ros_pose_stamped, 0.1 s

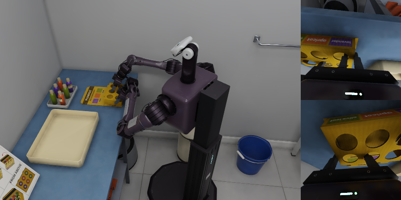R 711 -35 845, 42 28 -86, -55 83 0, 77. L 583 52 840, 47 32 -82, -57 82 0, 18. Base. Camera -544 962 2109, 50 -56 -66, -75 -66 -1
right_pose: {position: {x: 0.7114, y: -0.0354, z: 0.8448}, orientation: {x: -0.278, y: 0.924, z: 0.076, w: 0.252}}
right_gripper: {position: 0.0774}
left_pose: {position: {x: 0.5833, y: 0.0521, z: 0.8404}, orientation: {x: -0.284, y: 0.911, z: 0.087, w: 0.285}}
left_gripper: {position: 0.0178}
base: {forward: 0.0000, left: 0.0000, turn_left: 0.000}

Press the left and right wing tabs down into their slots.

right_pose: {position: {x: 0.7146, y: -0.0341, z: 0.8408}, orientation: {x: -0.280, y: 0.923, z: 0.075, w: 0.253}}
right_gripper: {position: 0.0750}
left_pose: {position: {x: 0.5859, y: 0.0541, z: 0.8366}, orientation: {x: -0.284, y: 0.911, z: 0.088, w: 0.285}}
left_gripper: {position: 0.0161}
